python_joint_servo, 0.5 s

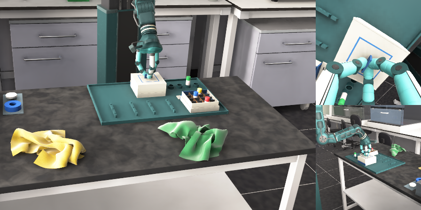R joints 29 -5 110 12 -64 163, 396 -150 926, 6 -1 -100, -97 23 -6, 1, tips 0 -11 152, 7 4 150, -6 4 152. Torso joints 824. Base. Camera 1728 -956 1584, -75 48 -45, 51 86 7
arm.servo_j([0.511, -0.080, 1.925, 0.213, -1.119, 2.847])
arm.gripper.move(0.001)
arm.move_thumb(0.000, -0.011, 0.152)
arm.move_index(0.007, 0.004, 0.150)
arm.move_middle(-0.006, 0.004, 0.152)
torso.move(0.824)
base.move(0.000, 0.000, 0.000)

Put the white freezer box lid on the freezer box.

arm.servo_j([0.512, -0.082, 1.923, 0.214, -1.117, 2.846])
arm.gripper.move(0.010)
arm.move_thumb(0.000, -0.017, 0.152)
arm.move_index(0.011, 0.007, 0.151)
arm.move_middle(-0.011, 0.006, 0.152)
